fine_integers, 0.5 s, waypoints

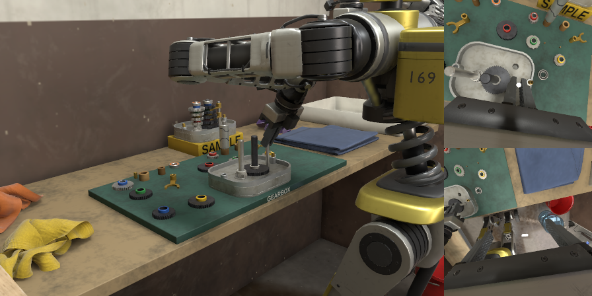R 279 -270 1139, 0 0 -100, 0 -100 0, 110. L 351 9 920, 50 0 -87, 0 -100 0, 9. Base. Camera -356 856 1228, 69 -66 -28, -70 -72 -3
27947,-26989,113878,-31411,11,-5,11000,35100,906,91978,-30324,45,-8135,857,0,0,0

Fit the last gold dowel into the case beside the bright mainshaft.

27964,-27021,113851,-31410,14,3,11000,35122,956,92170,-30320,47,-8132,1857,-58,-4,2
